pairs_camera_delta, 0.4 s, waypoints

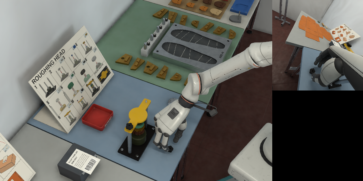R 144 219 1562, 0 68 73, -81 43 -40, 36, tips 21 38 176, 34 95 178, 9 95 178, -14 58 91, -30 55 82. Base. Camera 1350, 0 -68 -73

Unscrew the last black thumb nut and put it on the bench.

position x=+1 y=-101 z=-113 rotation rx=-0.2 ry=+18.6 rz=+20.1 grip=+1 thumb thumb_x=+0 thumb_y=+0 thumb_z=+0 index index_x=+0 index_y=+0 index_z=+0 middle middle_x=+0 middle_y=+0 middle_z=+0 ring ring_x=+0 ring_y=-1 ring_z=+2 little little_x=+0 little_y=+0 little_z=+2 | base forward=+0 left=+0 turn_left=+0.0
